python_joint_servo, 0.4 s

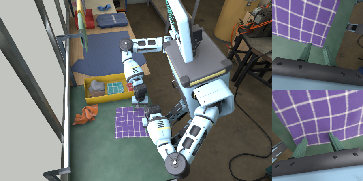R joints 112 14 -119 116 75 -64 25, 338 -36 17, 1 0 -100, 99 -16 1, 64. L joints 87 47 -89 136 65 -90 -5, 307 167 54, 0 0 -100, -100 7 0, 38. Torso joints 444. Base. Camera 522 714 1086, -14 -65 -75, -98 19 2
right.servo_j([1.953, 0.249, -2.074, 2.031, 1.317, -1.123, 0.435])
right.gripper.move(0.064)
left.servo_j([1.512, 0.814, -1.559, 2.381, 1.131, -1.579, -0.082])
left.gripper.move(0.038)
torso.move(0.444)
base.move(0.000, 0.000, 0.000)

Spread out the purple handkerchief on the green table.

right.servo_j([1.948, 0.247, -2.076, 2.030, 1.311, -1.122, 0.439])
right.gripper.move(0.056)
